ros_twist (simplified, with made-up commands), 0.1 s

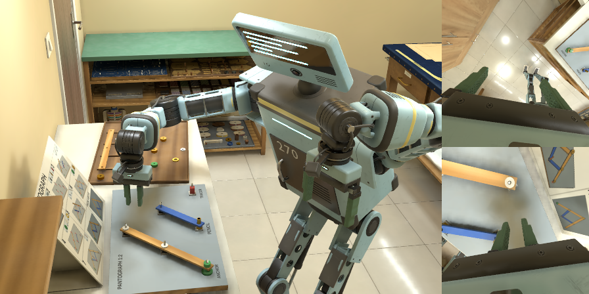R 569 -244 93, 1 0 -100, 70 -72 1, 26. L 452 418 389, 0 0 -100, 0 -100 0, 110. Base. Camera 1245 1063 1067, -54 -70 -47, -79 61 1

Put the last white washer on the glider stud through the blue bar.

right_twist: {linear: {x: -0.218, y: -0.178, z: 0.002}, angular: {x: 0.00, y: 0.00, z: -0.58}}
right_gripper: {position: 0.026}
left_twist: {linear: {x: 0.000, y: 0.000, z: 0.000}, angular: {x: 0.00, y: 0.00, z: 0.00}}
left_gripper: {position: 0.110}
cmd_vel: {linear: {x: 0.000, y: 0.000}, angular: {z: 0.00}}
